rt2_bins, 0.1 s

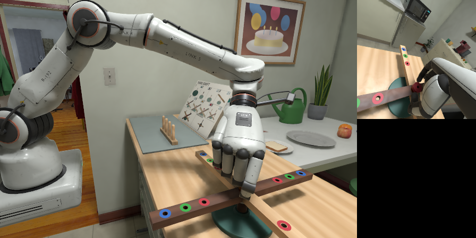R 554 -392 86, -1 0 -100, -69 -72 0, 24, tips 23 34 154, 24 97 157, 9 62 94, -14 58 83, -31 57 75. Base. Camera 247 -665 367, 42 86 -28, 90 -43 1

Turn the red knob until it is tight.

0 129 128 128 129 127 164 209 128 128 128 128 128 128 128 128 129 128 127 128 128 128 128 128 128 128
